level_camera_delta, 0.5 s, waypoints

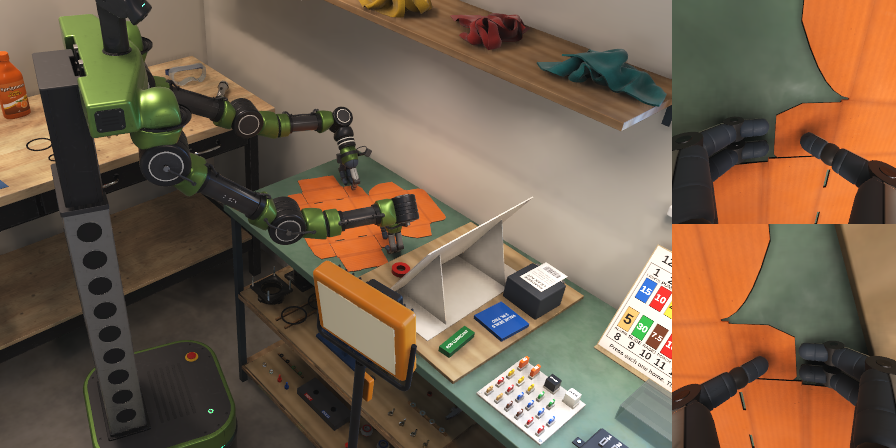R 223 1313 1703, 1 98 18, 35 16 -92, 29, tips 0 -24 130, 12 22 130, -12 21 128. L 114 1313 2018, 12 98 -13, 32 -16 -93, 30, tips 0 25 129, 12 -23 130, -12 -22 129. Base. Camera 1315, 3 59 81, 100 -5 0

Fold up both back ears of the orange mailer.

R497501510501500501503t500500500i500501501m500505506 L505501487499500500502t500500500i500499501m500497505 B500500500
